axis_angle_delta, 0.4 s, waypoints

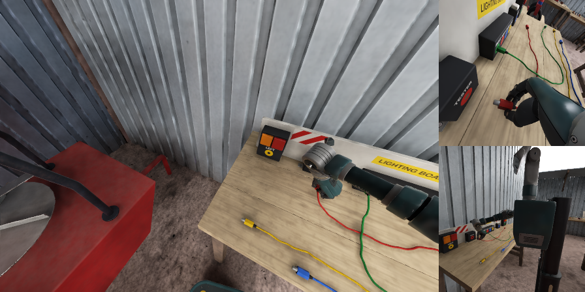R 540 -305 47, 28 6 -96, -37 -92 -16, 14, tips 15 32 124, 24 62 126, 6 60 124, -10 43 56, -22 42 51. Base. Camera 132 13 621, 68 16 -71, 22 -97 0

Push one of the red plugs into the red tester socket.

position: 1.4 0.8 -0.4; rotation: 0.39 0.10 -0.91 3.8; gripper: 0.1; thumb: 0.4 1.7 -0.5; index: -0.2 -1.0 -0.3; middle: 0.0 -0.5 -0.2; ring: 0.0 0.0 0.0; little: 0.1 -0.1 0.1
base: 0.0 0.0 0.0
